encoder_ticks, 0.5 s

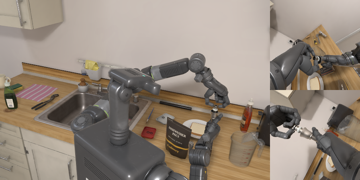R joints 19 8 -24 122 -12 -32 119, 518 -43 243, 54 80 26, 82 -57 6, 0, tips 64 96 78, 23 43 57, 5 43 52, -12 41 46, -28 38 49. L joints 110 9 -74 69 99 -75 1, 497 -92 328, 3 -1 -100, -44 90 -2, 7, tips 17 -31 106, 18 -63 108, 6 -44 73, -10 -41 64, -21 -39 59. Torso joints 316. Base. Camera -418 -475 865, 64 62 -45, 70 -71 2
2260,2140,1780,3433,1911,1681,3407,0,64,96,78,23,43,57,5,43,52,-12,41,46,-28,38,49,3302,2148,1207,2837,3180,1191,2060,7,17,-31,106,18,-63,108,6,-44,73,-10,-41,64,-21,-39,59,316,0,0,2048

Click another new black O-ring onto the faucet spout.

2262,2142,1779,3435,1914,1673,3406,0,65,95,79,23,45,56,5,45,52,-12,43,46,-28,40,48,3303,2147,1208,2835,3180,1190,2060,1,17,-34,106,18,-59,107,6,-44,74,-10,-40,66,-21,-39,60,316,0,0,2048
